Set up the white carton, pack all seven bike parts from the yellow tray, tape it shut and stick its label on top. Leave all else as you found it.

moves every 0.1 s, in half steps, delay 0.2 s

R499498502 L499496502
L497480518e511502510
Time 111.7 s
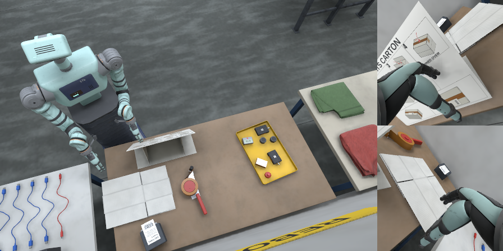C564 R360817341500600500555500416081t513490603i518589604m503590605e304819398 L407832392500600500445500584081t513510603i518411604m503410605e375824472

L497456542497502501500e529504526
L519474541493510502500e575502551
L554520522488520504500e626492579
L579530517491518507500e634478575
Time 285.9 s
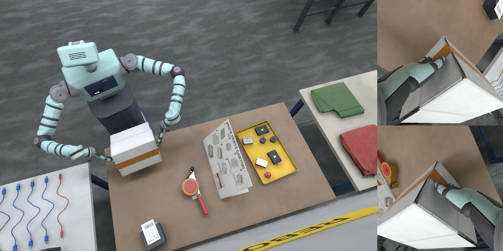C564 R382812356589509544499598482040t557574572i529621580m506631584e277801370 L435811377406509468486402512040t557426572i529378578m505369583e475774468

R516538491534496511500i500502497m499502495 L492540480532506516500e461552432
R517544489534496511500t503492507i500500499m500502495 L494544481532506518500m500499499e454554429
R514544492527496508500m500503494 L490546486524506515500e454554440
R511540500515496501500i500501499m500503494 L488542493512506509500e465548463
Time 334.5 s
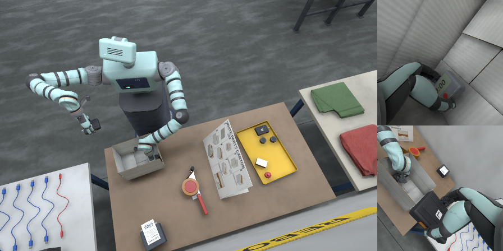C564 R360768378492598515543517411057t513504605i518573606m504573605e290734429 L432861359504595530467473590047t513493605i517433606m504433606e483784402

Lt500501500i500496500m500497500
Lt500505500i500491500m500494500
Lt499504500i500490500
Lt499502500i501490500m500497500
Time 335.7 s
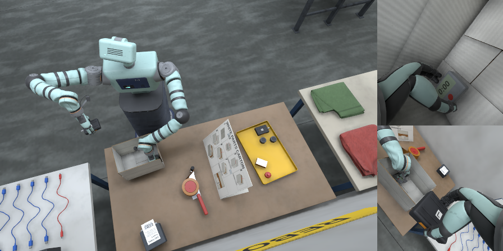C564 R360768378492598516543517411056t512504605i517573605m504573605e290734429 L432859359504595530467473590061t513496605i518419605m504426606e484782401

L501426503
L501408503i500503500
L501396503
R521508495502502501500 L501390503i500501500
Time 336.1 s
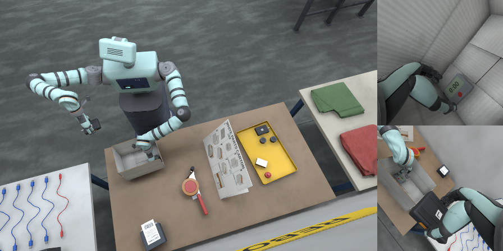C564 R360768378492598515543517411056t512504605i517573605m504573605e290734429 L432843359504595530467473590057t513496605i518425606m504426606e487772401

R553530483506506502500 L501386503
R575544470509510505500 L504390506
R580548462511510506500 L506396513500504500500
R570538449511510506500 L514420537497512501500
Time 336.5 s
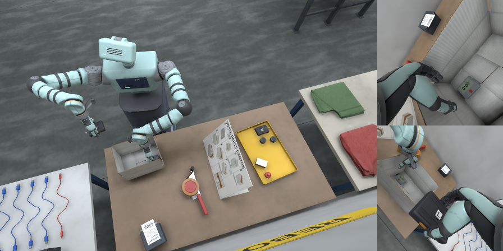C564 R370774375491598520539522410056t512504605i517573605m504573605e298733419 L432819359504595530467473590057t513496605i518426606m504426606e489756403

R550520433510512508500 L523458575493524502500
R529502421507510509500 L531482588489534502500
R511490412503504510500 L533492578488536504500
R517504425497498509500 L536494554490536503500
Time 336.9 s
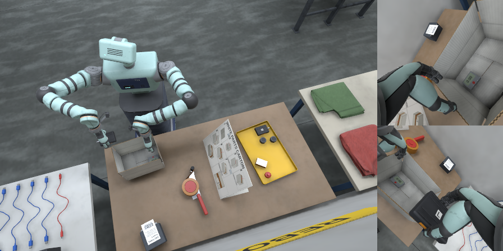C564 R381779360487595529530532410056t512504605i517573605m504573605e315733406 L437808372507597523483479596057t513496605i518426606m504426606e500749410

R543534452491494507500 L542494526492536504500
R562556476489492507500 L547482505494536504500
R569564492490494505500 L557460491496534505500
R559572501490494503500 L558436498500528506500
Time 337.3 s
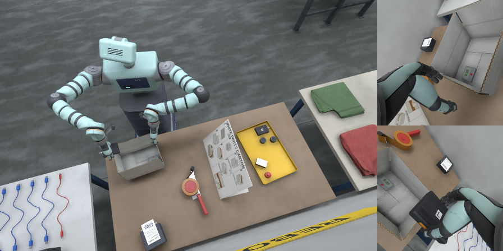C564 R390786348480595526531531410056t512504605i517573605m504573605e328738398 L446806378509599513511486598057t513496605i518426606m504426606e515752421

R537582503 L551416517504520508500
R516568504497498501500 L541406534506512507500
R501530503 L535404545508508503500
R497526503 L524428539506506500500
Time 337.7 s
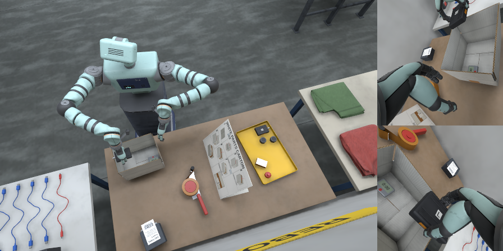C564 R399803348477595521533528410056t512504605i517573605m504573605e335746394 L458790381505599513528486595057t513496605i518426606m504426606e526747436

R497560503 L509466521
R497588501
R498596499 L498498499502500501500
R497596501
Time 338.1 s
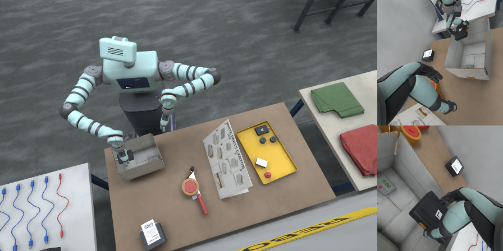C564 R399813348477595521533528410056t512504605i517573605m504573605e335750393 L461780386505599515530484594057t513496605i518426606m504426606e528744442

R499594504e509552493
R498592506
R499592504
R499588502
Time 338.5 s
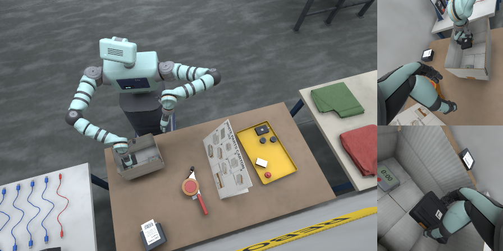C564 R399838348477595521533528410056t512504605i517573605m504573605e337765390 L461780386505599516531483594057t513496605i518426606m504426606e528744442

R497580501
R497566501
R497548503
R499530504
